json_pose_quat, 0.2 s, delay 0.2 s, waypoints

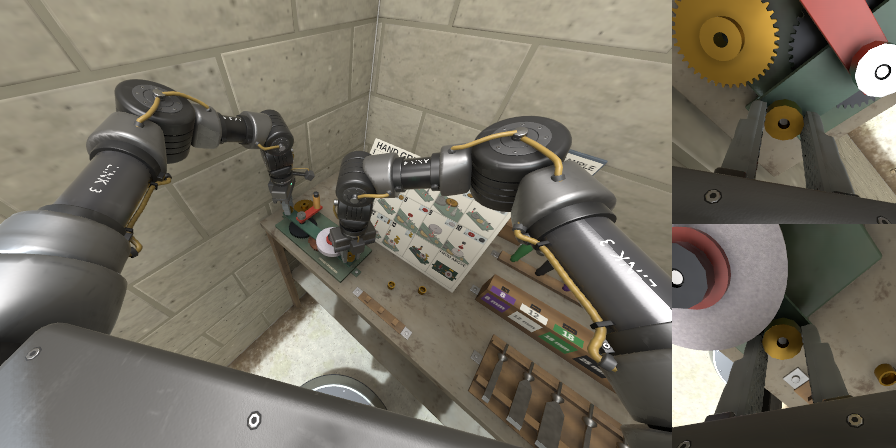R 480 49 69, 0 0 -100, 50 -87 0, 28. L 629 292 70, 1 0 -100, -99 -12 -1, 28. Base. Camera 127 16 623, 64 14 -76, 21 -98 0
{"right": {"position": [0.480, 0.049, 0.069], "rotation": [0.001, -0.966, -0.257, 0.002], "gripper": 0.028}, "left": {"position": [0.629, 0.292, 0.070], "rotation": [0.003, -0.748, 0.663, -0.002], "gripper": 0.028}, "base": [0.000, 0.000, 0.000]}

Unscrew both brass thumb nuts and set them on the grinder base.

{"right": {"position": [0.483, 0.046, 0.069], "rotation": [0.001, -0.769, -0.640, 0.002], "gripper": 0.000}, "left": {"position": [0.628, 0.292, 0.070], "rotation": [0.002, -0.959, 0.283, 0.000], "gripper": 0.000}, "base": [0.000, 0.000, 0.001]}
